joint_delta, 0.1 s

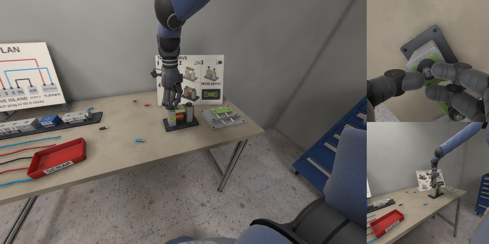R joints 154 16 -143 121 -37 40 -143, 626 -94 118, 0 1 -100, 84 -55 -1, 3, tips 0 -15 159, 15 13 160, -15 7 158. Torso joints 457. Base. Head -14 40. Camera 136 -24 433, 74 -19 -64, -24 -97 0

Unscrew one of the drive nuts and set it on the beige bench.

R500500501501498500504508t500496500i500504500m500505500 B500500500
